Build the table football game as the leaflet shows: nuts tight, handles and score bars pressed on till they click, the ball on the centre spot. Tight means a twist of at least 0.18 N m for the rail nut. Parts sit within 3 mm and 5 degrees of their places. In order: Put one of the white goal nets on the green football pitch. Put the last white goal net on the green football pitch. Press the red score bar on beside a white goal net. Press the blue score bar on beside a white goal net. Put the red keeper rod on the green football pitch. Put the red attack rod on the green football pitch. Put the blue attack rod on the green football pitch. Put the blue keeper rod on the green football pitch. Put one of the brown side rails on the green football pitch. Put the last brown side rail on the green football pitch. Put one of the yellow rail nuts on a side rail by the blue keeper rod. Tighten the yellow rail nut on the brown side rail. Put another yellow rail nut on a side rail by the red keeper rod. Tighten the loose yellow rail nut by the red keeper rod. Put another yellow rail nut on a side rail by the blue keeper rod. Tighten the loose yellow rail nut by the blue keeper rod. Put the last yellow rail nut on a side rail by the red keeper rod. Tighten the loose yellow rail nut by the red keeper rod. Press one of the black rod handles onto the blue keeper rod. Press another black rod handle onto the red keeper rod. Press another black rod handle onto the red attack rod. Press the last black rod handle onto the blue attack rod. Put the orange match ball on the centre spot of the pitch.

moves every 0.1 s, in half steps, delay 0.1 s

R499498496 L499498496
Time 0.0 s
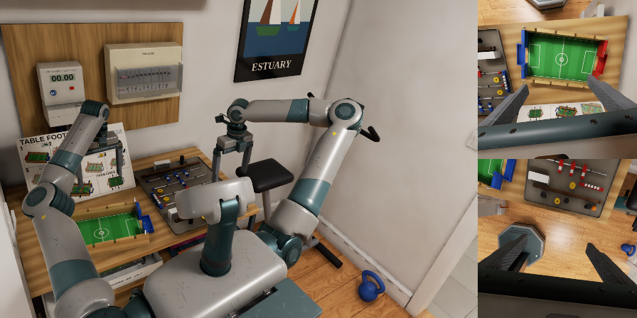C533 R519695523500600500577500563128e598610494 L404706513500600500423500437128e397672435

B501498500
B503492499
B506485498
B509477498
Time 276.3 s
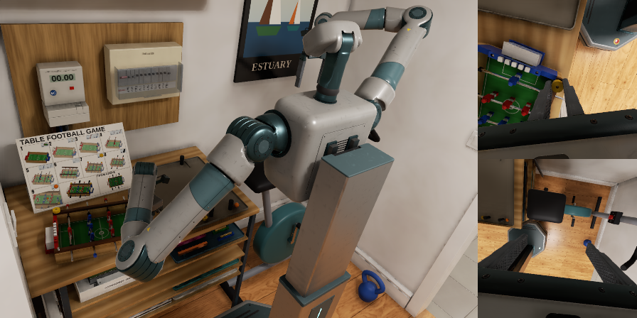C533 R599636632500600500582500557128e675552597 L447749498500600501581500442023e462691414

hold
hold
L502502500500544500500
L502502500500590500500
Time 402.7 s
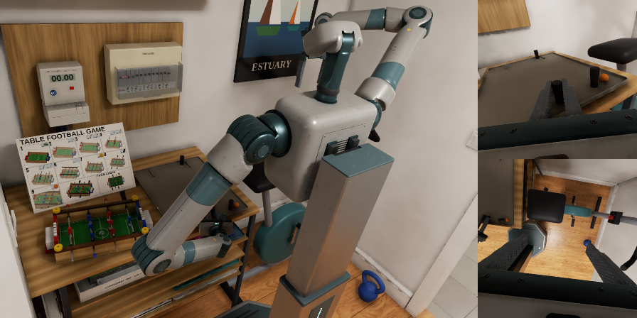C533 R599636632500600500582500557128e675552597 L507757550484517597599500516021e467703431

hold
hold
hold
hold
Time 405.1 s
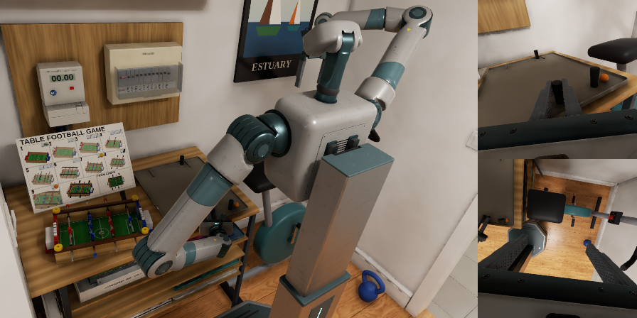C533 R599636632500600500582500557128e675551597 L507757550484517597599500516021e468704429

L502472498
L497446492498504500500
L490420485494512499500
L471406468486528498500e413404447
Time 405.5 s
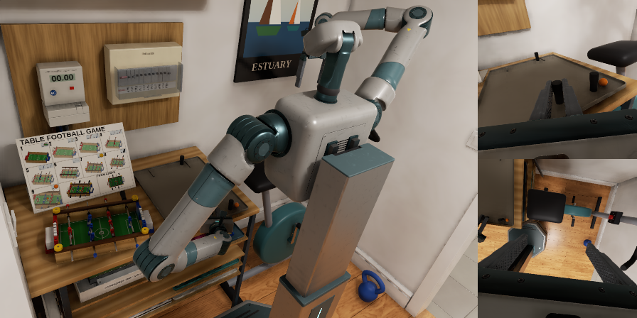C533 R599636632500600500582500557128e675551597 L507752550485518597599500515021e470703426

L454402448477548495500e386354427
L448416435473558496500e385332425
L454438436475556498500e402344444
L461458445480548499500e424368467
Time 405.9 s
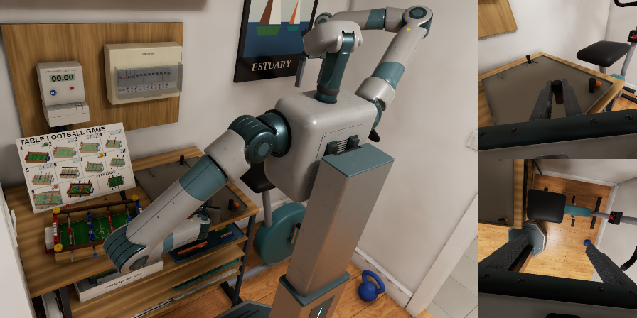C533 R599636632500600500582500557128e675551597 L499738542509531595600498491021e454684415

L466470453482542501500e442390479
L467476455482540503500e462410477
L462482449478542503500e485428466
L454486438475548506500e487432470
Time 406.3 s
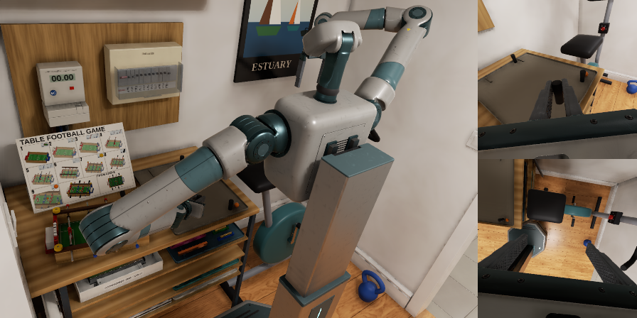C533 R599636632500600500582500557128e675551597 L494733534531541586594496467021e443664410

L447484429473554508500e476424488
L441480422473560510500
L427482410470570517500
L415484396465582522500
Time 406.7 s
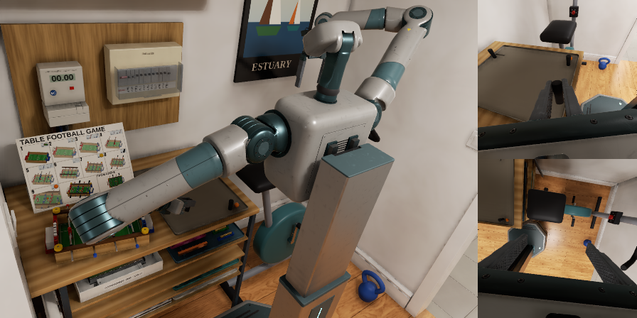C533 R599636632500600500582500557128e675551597 L485731523552555566581494441021e440651407

L399490382464592530500
L385494370463598536500
L374500364466600542500
L363504361469604547500
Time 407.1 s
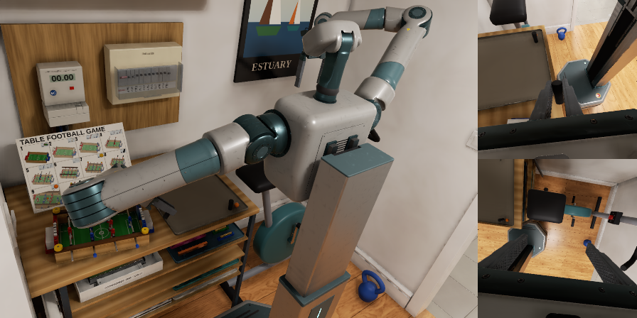C533 R599636632500600500582500557128e675551597 L469729505564573523543490410021e435644411

L358510364476606552500
L352514369482608555500
L351520373491608558500
L348524380499608559500
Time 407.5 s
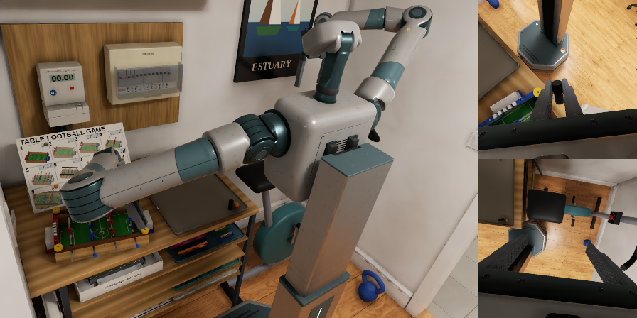C533 R599636632500600500582500557128e675551597 L445731483541589481490483402021e432644416

L349532386507608558500
L352538393514606554500
L357550401520604552500
L363560410525602547500
